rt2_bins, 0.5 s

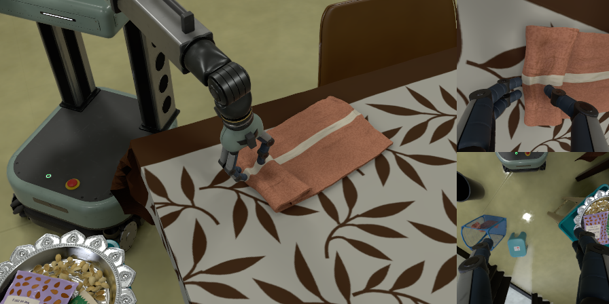R 666 72 993, 0 0 -100, 0 100 0, 126, tips 0 -75 146, 12 74 147, -12 74 147. L 363 755 800, -14 10 -99, -81 57 17, 35, tips 0 27 146, 12 -25 146, -12 -26 147. Camera 1093 1054 1673, -62 -30 -72, -39 92 -4

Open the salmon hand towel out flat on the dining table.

0 128 128 128 128 128 128 0 128 128 128 128 128 128 128 128 128 109 141 152 105 89 129 185 128 128 128 128 128 128 128 128 128
